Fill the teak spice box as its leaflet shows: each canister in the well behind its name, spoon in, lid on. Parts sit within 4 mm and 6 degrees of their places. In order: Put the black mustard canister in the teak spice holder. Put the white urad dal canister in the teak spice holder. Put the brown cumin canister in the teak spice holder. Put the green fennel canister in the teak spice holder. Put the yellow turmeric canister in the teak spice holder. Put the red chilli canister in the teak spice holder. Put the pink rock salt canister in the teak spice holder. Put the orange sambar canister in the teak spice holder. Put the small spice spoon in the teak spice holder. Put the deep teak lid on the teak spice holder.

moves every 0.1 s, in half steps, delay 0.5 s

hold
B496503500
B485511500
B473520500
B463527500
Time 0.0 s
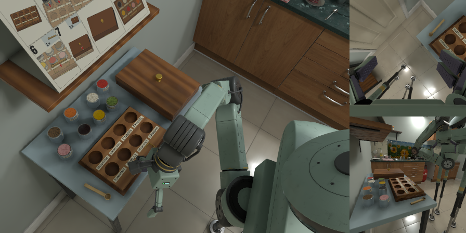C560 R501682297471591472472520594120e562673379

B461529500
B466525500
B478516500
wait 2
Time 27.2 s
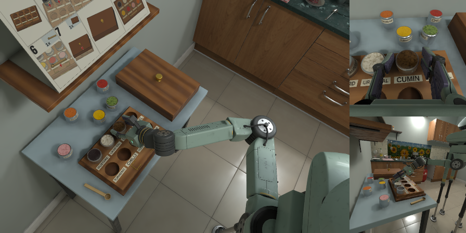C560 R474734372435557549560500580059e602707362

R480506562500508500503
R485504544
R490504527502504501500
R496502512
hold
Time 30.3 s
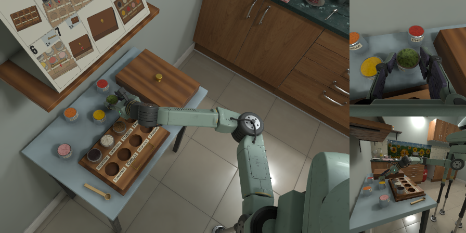C560 R464735401441558556569500573050e590706364

R536514474
R518520486498496499500
hold
hold
hold
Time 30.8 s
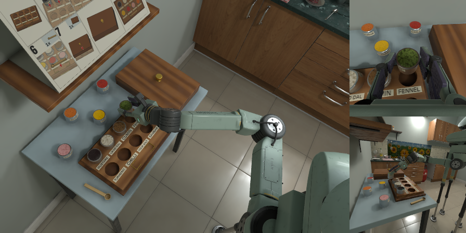C560 R481727389436558551562500578050e608702361

R503502500
R503508500
R503510500
R501512498
R500512500
R500512500
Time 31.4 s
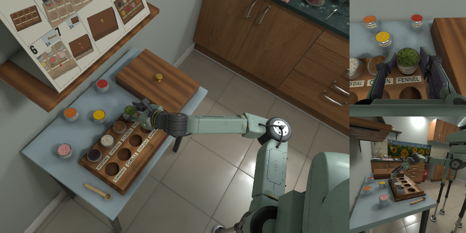C560 R484730387435559549560500580050e614703360

R500512500
R501510498
R500510500
R500510500
R500510500
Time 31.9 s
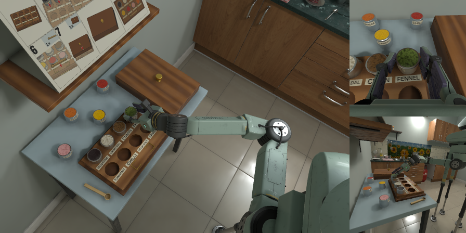C560 R485732386435558549560500580050e614705359

R500510500
hold
hold
R500504500500500500510
R500504500500500500508
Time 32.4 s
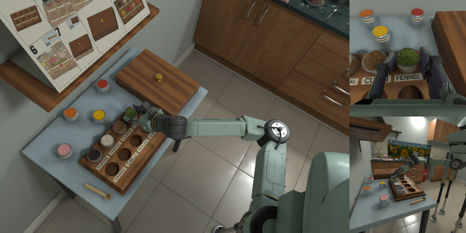C560 R485736387435559549560500580050e615707359

hold
hold
R500494500
R500478500
R498462499
